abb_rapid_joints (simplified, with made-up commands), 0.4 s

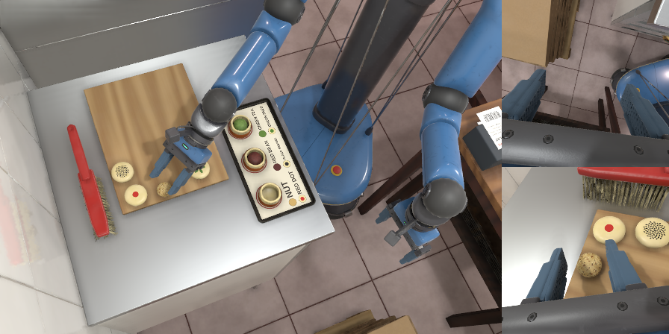R joints -8 17 80 -15 -47 -161, 712 -171 966, 78 -8 -62, -11 -99 0, 49. L joints 16 12 105 0 -109 135, 503 333 981, 12 3 -99, -49 -87 -9, 94. Torso joints 776. Base. Camera 955 122 1986, -36 -14 -92, -58 81 10
T_ROB_R: MoveAbsJ [-7.9,17.2,79.5,-15.1,-46.8,-160.7], v10, fine, tool0;
T_ROB_R: g_MoveTo 49.1;
T_ROB_L: MoveAbsJ [15.6,11.8,105.0,0.1,-109.5,134.5], v10, fine, tool0;
T_ROB_L: g_MoveTo 94.0;
Set_torso [776.4];
Set_base [0.0,0.0,0.0];

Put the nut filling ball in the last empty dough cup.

T_ROB_R: MoveAbsJ [-7.8,17.3,78.7,-15.3,-45.9,-160.4], v10, fine, tool0;
